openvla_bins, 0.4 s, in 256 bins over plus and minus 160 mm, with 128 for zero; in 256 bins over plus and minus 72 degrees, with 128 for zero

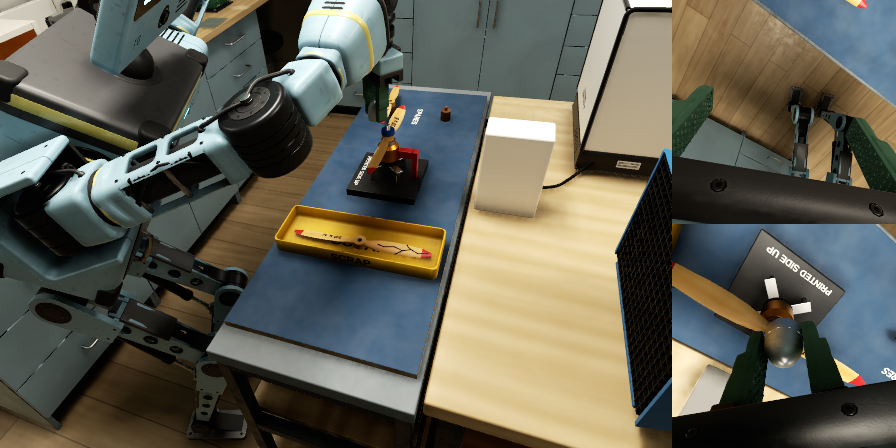R 76 -213 832, 9 74 67, -46 -57 69, 29. L -14 -477 986, 9 74 67, 2 67 -74, 110. Base. Camera 577, -9 -74 -67

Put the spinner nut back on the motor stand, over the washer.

143 132 128 126 110 112 0 128 128 128 128 128 128 255 128 128 128
